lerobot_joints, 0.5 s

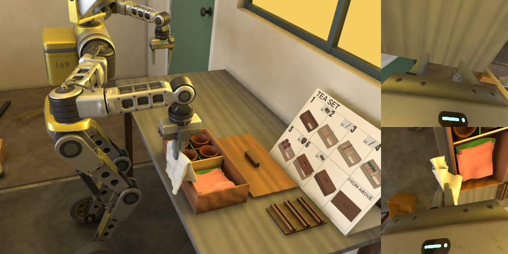R joints 86 116 -79 110 -86 97 -98, 219 -548 176, 0 0 -100, 100 4 0, 3. L joints 96 66 -99 115 90 -85 -39, 394 283 117, 0 0 -100, -100 -4 0, 70. Torso joints 364. Base. Camera -58 -1337 803, 31 79 -53, 94 -32 7
{"right_j1.pos": 86.5, "right_j2.pos": 116.0, "right_j3.pos": -79.0, "right_j4.pos": 109.6, "right_j5.pos": -85.8, "right_j6.pos": 97.1, "right_j7.pos": -98.2, "right_grip.pos": 2, "left_j1.pos": 95.6, "left_j2.pos": 65.8, "left_j3.pos": -99.0, "left_j4.pos": 115.0, "left_j5.pos": 90.2, "left_j6.pos": -85.4, "left_j7.pos": -38.6, "left_grip.pos": 64, "t1.pos": 364.0, "forward.pos": 0.0, "left.pos": 0.0, "turn_left.pos": 0.0}

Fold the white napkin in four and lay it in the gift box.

{"right_j1.pos": 86.3, "right_j2.pos": 119.4, "right_j3.pos": -82.4, "right_j4.pos": 106.7, "right_j5.pos": -86.9, "right_j6.pos": 93.9, "right_j7.pos": -105.1, "right_grip.pos": 0, "left_j1.pos": 95.6, "left_j2.pos": 65.8, "left_j3.pos": -99.0, "left_j4.pos": 115.0, "left_j5.pos": 90.2, "left_j6.pos": -85.5, "left_j7.pos": -38.6, "left_grip.pos": 64, "t1.pos": 363.8, "forward.pos": 0.0, "left.pos": 0.0, "turn_left.pos": 0.0}
